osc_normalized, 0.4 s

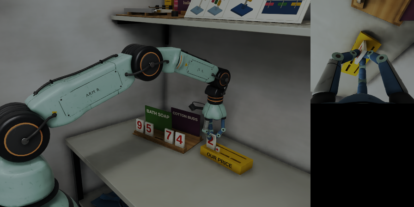R 647 -238 944, 4 2 -100, 95 -30 4, 3, tips 0 -14 146, 5 4 146, -6 4 144. Base. Camera -326 -605 1451, 78 52 -34, 55 -83 0

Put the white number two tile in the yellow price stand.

[0.011, -0.003, -0.047, -0.003, -0.014, 0.014, 0.97, 0.000, 0.000, 0.000, 0.000, 0.000, 0.000, 0.000, 0.000, 0.000, 0.000, 0.000, 0.000]
